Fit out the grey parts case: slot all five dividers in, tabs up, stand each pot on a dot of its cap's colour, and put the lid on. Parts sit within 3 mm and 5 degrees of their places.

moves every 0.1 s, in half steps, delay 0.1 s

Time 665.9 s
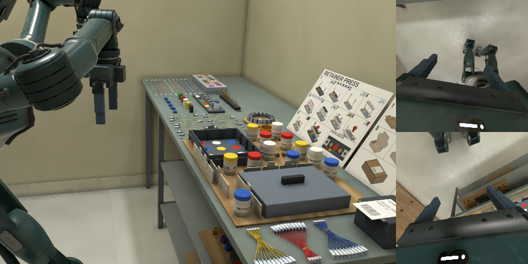C520 R447575486500600500503500600110e440537412 L420563551499600500497500400110e369512605

hold
B501501501
B502503502
B504506504
B507510506
B510513508
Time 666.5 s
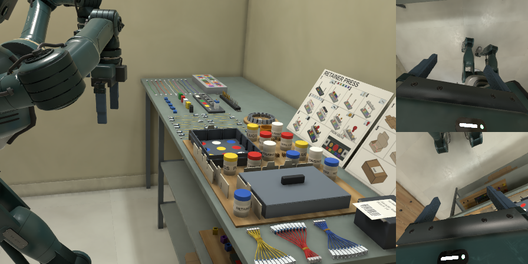C520 R448575488501600500502500600110e443537415 L421563553499600500497500400110e369512608

B512516509
B513519511
B515522513
B518524516
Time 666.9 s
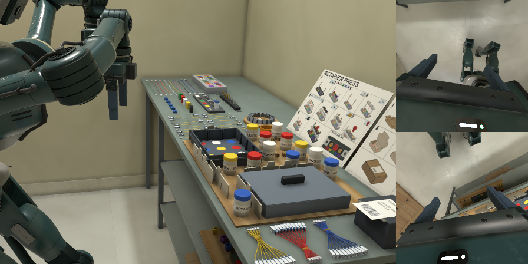C520 R453575496501600500500500600110e449537422 L424563561499600500500500400110e371512613

B520527517
B521529518
B522531519
B523533520
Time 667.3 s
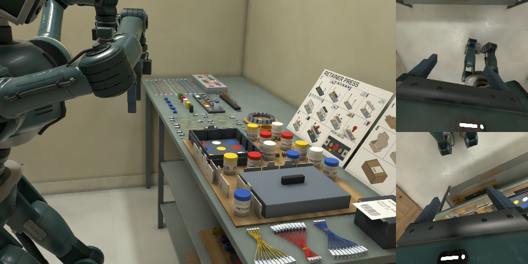C520 R461575512500600500495500600110e461537438 L429563575499600500505500400110e373512625

B525536522
B526537523
B526538523
B527539524
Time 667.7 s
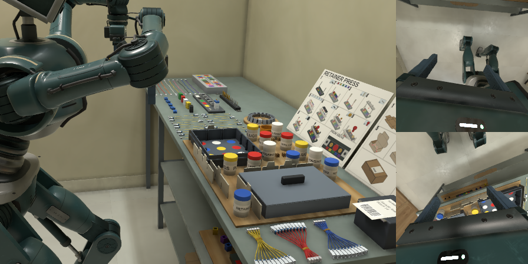C520 R470575534500600500488500599110e475537460 L434563594499600500511500401110e375512641

B528540524
B529540525
B528540524
B528540525
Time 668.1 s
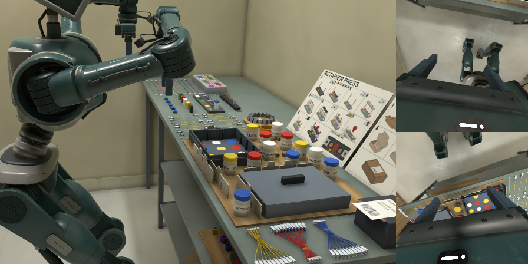C520 R479575559500600500481500598110e489537485 L438563616499600500518500402110e377512658

B528541525
B528539524
B527538523
B526537523
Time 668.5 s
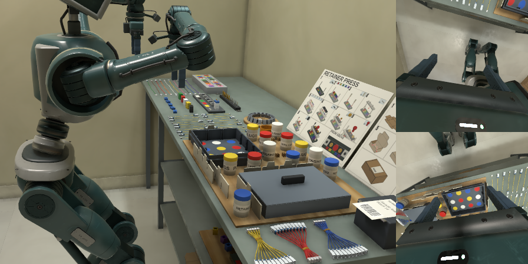C520 R486575584500600500474500597110e501537512 L441563639499600500526500403110e377512676

B525536522
B525535521
B523533520
B522531519
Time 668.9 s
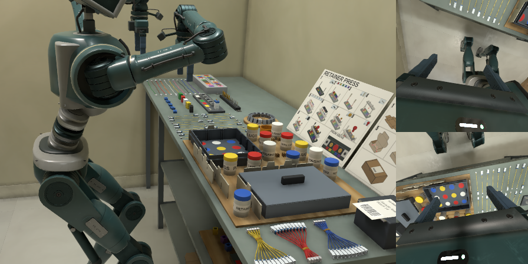C520 R491575611500600500467500594110e513537542 L442563662499600500533500406110e375512696

B520528518
B518526516
B516523514
B515521513
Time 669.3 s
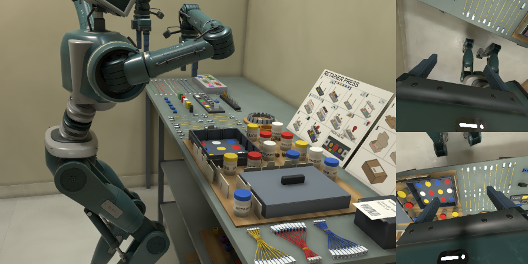C520 R493575629500600500462500592110e518537561 L442563678499600500538500407110e373512708

B513518511
B511515509
B509511507
B506508505
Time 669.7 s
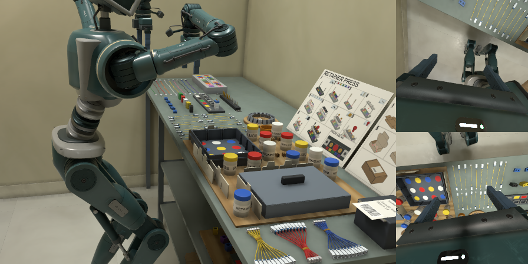C520 R494575639500600500459500591110e521537570 L442563687499600500540500408110e372512713

B504505503
hold
hold
hold
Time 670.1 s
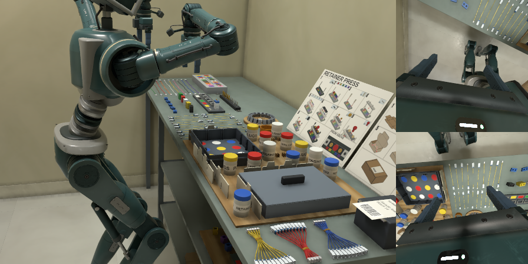C520 R494575643500600500458500591110e522537574 L442563690499600500541500409110e372512716

hold
hold
R504504491500500500460
R515508477500500500460e502490470
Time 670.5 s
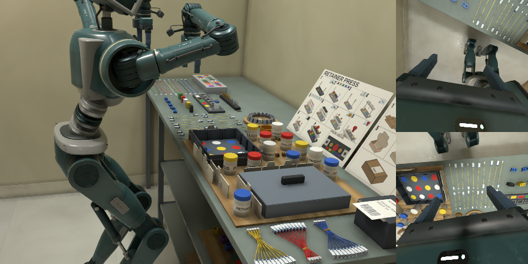C520 R494575643500600500458500591110e522537573 L442563690499600500541500409110e372512716

R534518448500502500460e506492434
R551530420500504500460e513514403
R565542396500506500460e511534382
R570548387500506500460
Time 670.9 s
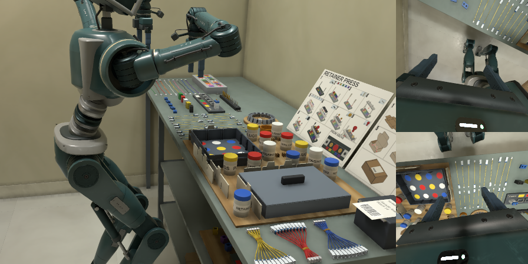C520 R501579633501600501460500591082e523537561 L442563690499600500541500409110e372512716

R571550382498506501460
R572548383498504501460
R572550383497504499466
R574550383499506498500e452536390
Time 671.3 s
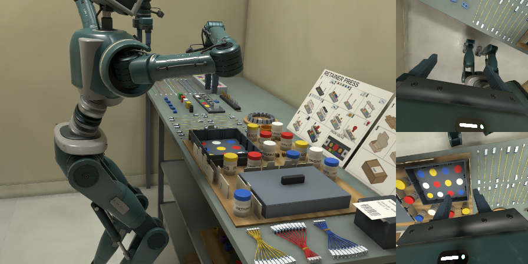C520 R517589608500600501463499593046e521548533 L442563690499600500541500409110e372512716

R572548383499506498500e444532396
R572548383500506500500e441528413
R574550383498506501500
R576548382
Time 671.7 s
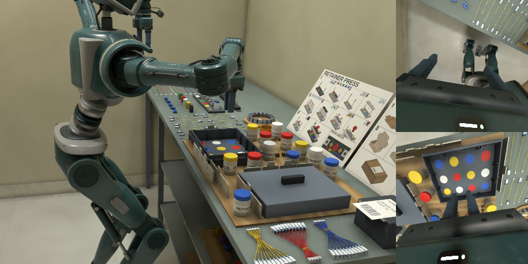C520 R534601580500600501468499595021e506557507 L442563690499600500541500409110e372512716

R574546383499504498500
R573544385499506498500
R570534392499506498500
R565524399499504498500
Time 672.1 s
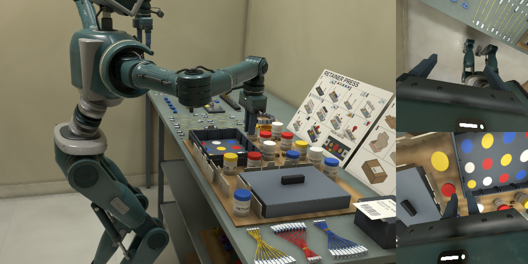C520 R548610557500600501471500596021e499560500 L442563690499600500541500409110e372512716

R552516421499504498500
R537514445
R523514470
R510512488
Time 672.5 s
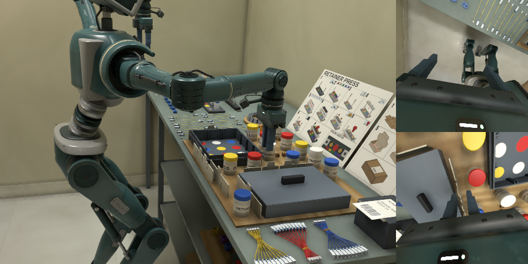C520 R559614539501600500474500596021e496561497 L442563690499600500541500409110e372512716

R504508498
hold
hold
hold
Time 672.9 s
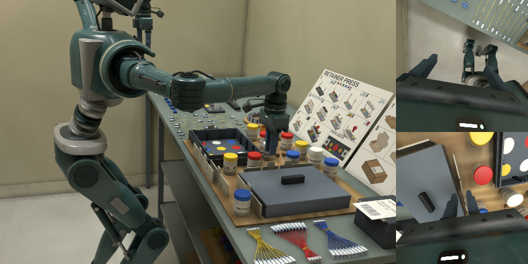C520 R561616538501600500474500596021e496562498 L442563690499600500541500409110e372512716

hold
R505510502
R513522502
R510538502
R504546500
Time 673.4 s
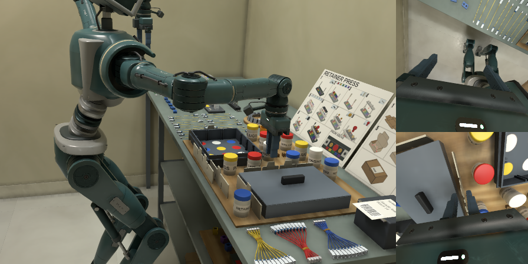C520 R562621538501600500474500596021e497562499 L442563690499600500541500409110e372512716

R500538500
R500522500502500499479
R500512500
R500506500
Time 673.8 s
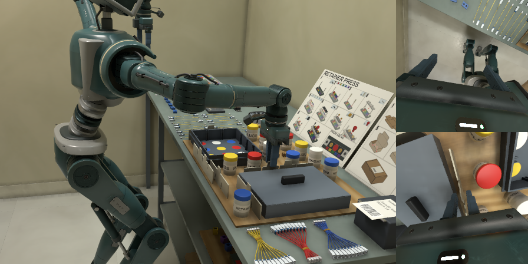C520 R562626538501600501474500596013e497563499 L442563690499600500541500409110e372512716

hold
R500502500
hold
hold
R500490500
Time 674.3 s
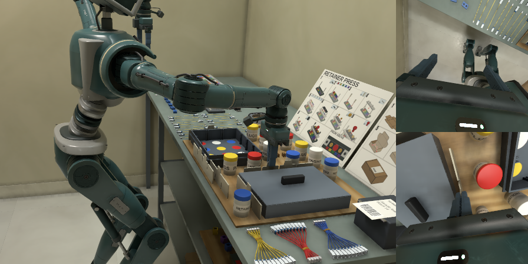C520 R563627538501600501474500596002e497563499 L442563690499600500541500409110e372512716

R500472500
R500440500
R497414504500502500500
R491412518498514501500
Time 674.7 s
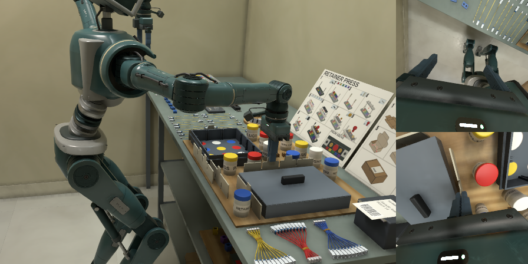C520 R562620538501600501474500596002e497562498 L442563690499600500541500409110e372512716

R482422539499530503500
R467452571501552502500e515484515
R454476598500572500500
R445492612500584500500
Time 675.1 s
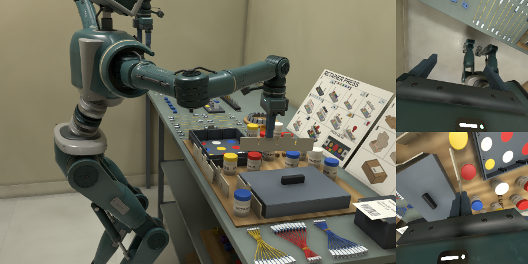C520 R558605546501600501495499600002e499560500 L442563690499600500541500409110e372512716

R445500612502588499500
R446502614502590499500
R446500614501588502500
R445500612501586502500e547486561
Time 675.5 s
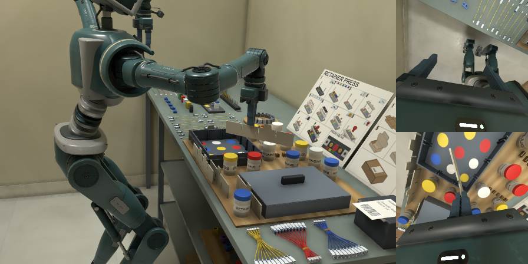C520 R545604574501600500562499579002e509559510 L442563690499600500541500409110e372512716

R447500606502584499500e545484565
R458506585502568499500
R471514560503550501500
R485516532501528502500
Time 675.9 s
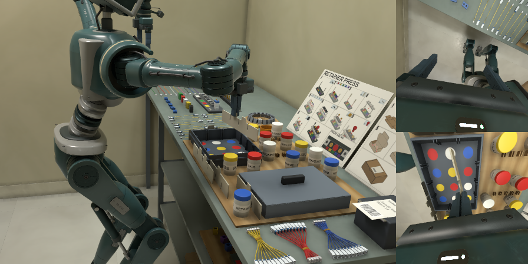C520 R535605594501600500593499536002e517557521 L442563690499600500541500409110e372512716

R494514514500512500500
R498510505500504500500
hold
hold
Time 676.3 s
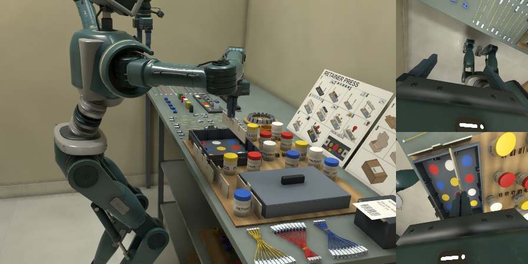C520 R534607597500600501596499527002e518557523 L442563690499600500541500409110e372512716

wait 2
R502506499
R502516499
R502534499
R500548500
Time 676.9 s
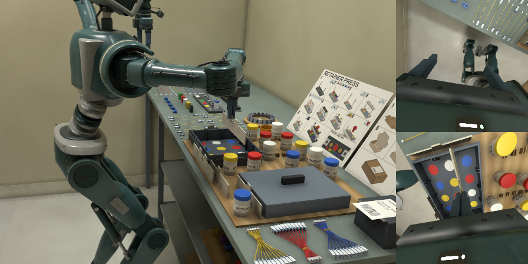C520 R534609597500600500596499527002e518558523 L442563690499600500541500409110e372512716

R499556498
R500554500
R500550500
R500540500
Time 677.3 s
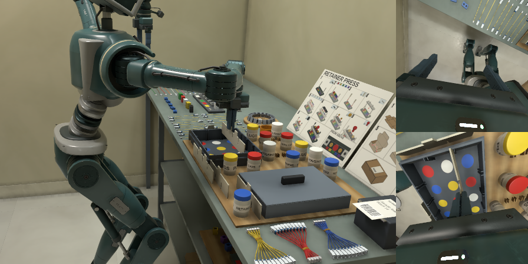C520 R534620597500600500596500527002e518562523 L442563690499600500541500409110e372512716

R500524500
R501512502500500500515
hold
R500502500
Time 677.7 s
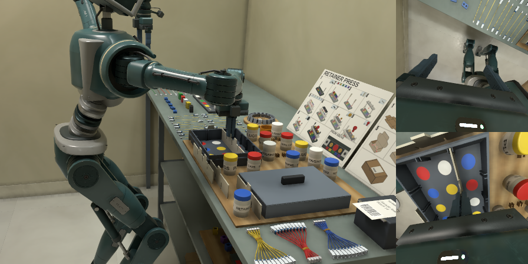C520 R534626597500600500596499527004e518565523 L442563690499600500541500409110e372512716

hold
hold
hold
R500488500
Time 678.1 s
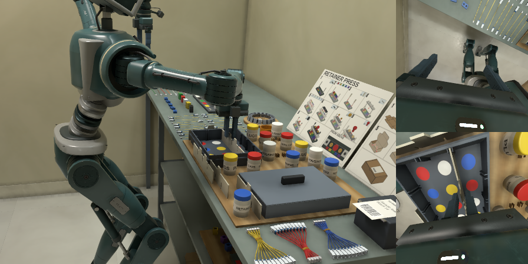C520 R534626597500600500596500527017e518565523 L442563690499600500541500409110e372512716

R502472499500500500504
R504452491
R509440478
R512454453
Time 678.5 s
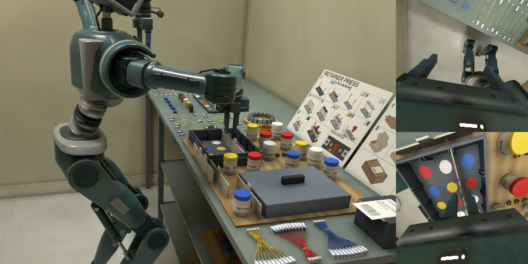C520 R535619596500600501596499527021e517562521 L442563690499600500541500409110e372512716

R513474430
R502492409e447490428
R483498398
R460500392
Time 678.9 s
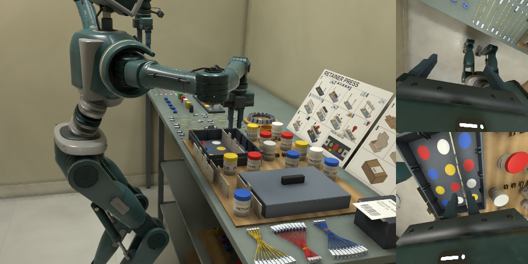C520 R536614582500600501596499527021e510560511 L442563690499600500541500409110e372512716

R438500390
R422500394
R413500401
R423506421
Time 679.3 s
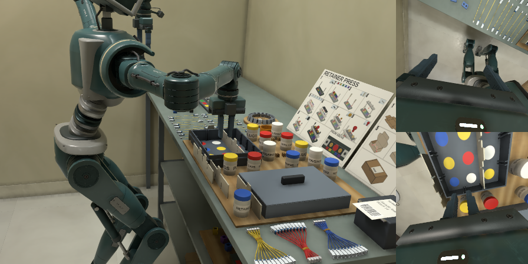C520 R525614559501600501596499527021e488561492 L442563690499600500541500409110e372512716

R443512446
R467514472
R485512488
R495508496
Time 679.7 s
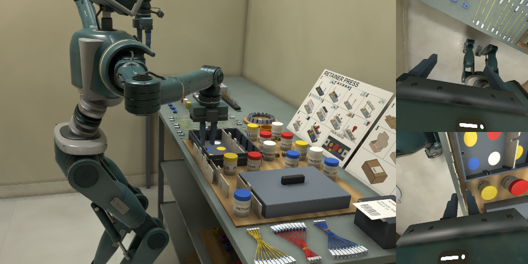C520 R512616547501600501596499527021e468561484 L442563690499600500541500409110e372512716

hold
hold
hold
hold
R502510499
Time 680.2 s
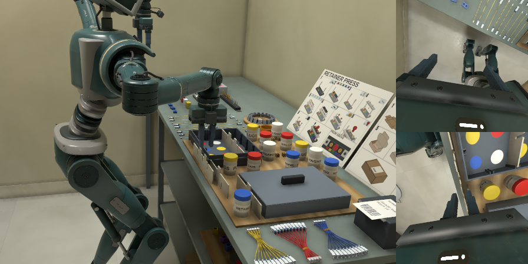C520 R511617546500600500596499527021e467561484 L442563690499600500541500409110e372512716

R501522497
R499536498
R500544500
R500536500
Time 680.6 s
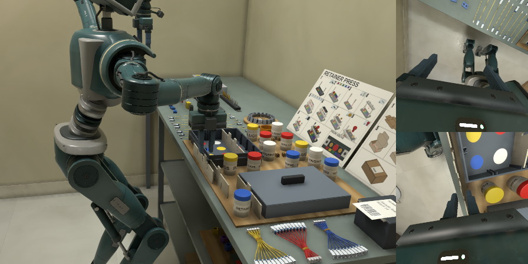C520 R511624546500600500596500527021e468561484 L442563690499600500541500409110e372512716

R500522500500502500479
R500512500
R500506500
hold
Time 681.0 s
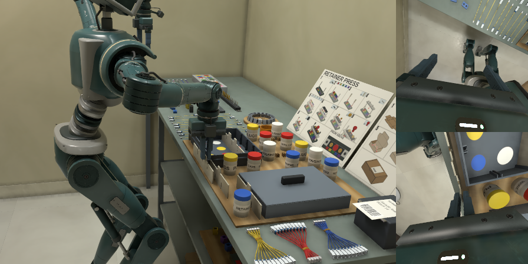C520 R511627546500600500597500526003e468560484 L442563690499600500541500409110e372512716

hold
R500502500
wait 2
R500490500
R500474500
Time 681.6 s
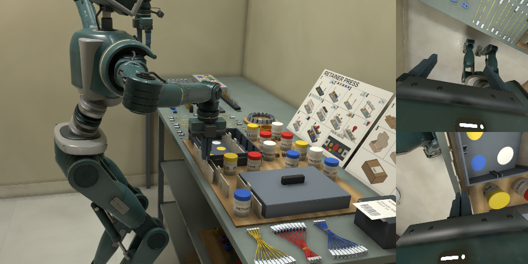C520 R511627546500600500597500526002e468560484 L442563690499600500541500409110e372512716

R500446500
R503420501e496508497
R506416503e508510503
R515426512e529506508
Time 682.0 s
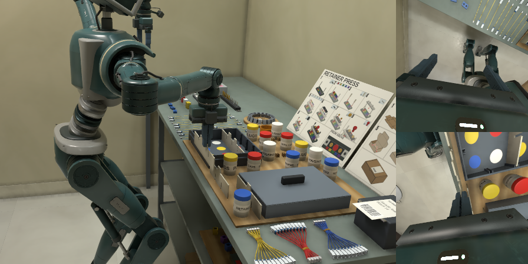C520 R512612546501600501597499526002e468562484 L442563690499600500541500409110e372512716

R541452535
R567478560
R572494582
R559498596
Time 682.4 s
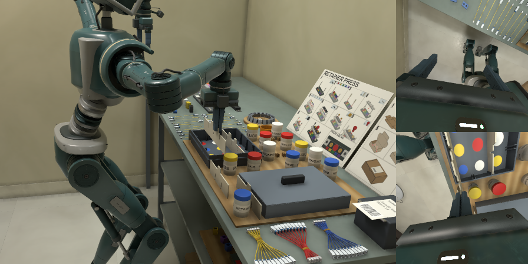C520 R522605555500600500597500526002e481561489 L442563690499600500541500409110e372512716

R530500597501498497500
R501502585
R483504563
R477508543
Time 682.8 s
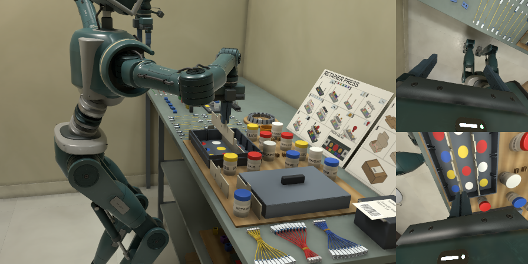C520 R526605576501600500596499527002e503559504 L442563690499600500541500409110e372512716

R484510522
R493512508
R499508503
hold
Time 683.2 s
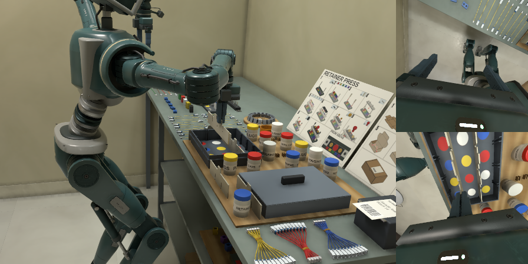C520 R524607579501600500596499527002e505560506 L442563690499600500541500409110e372512716

R500500500
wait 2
R500508500
R500516500
R500532500
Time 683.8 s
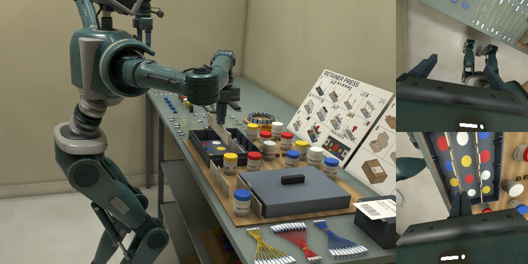C520 R524609579501600500596499527002e505560506 L442563690499600500541500409110e372512716

R500548500
R500556500
R500554500
R500548500
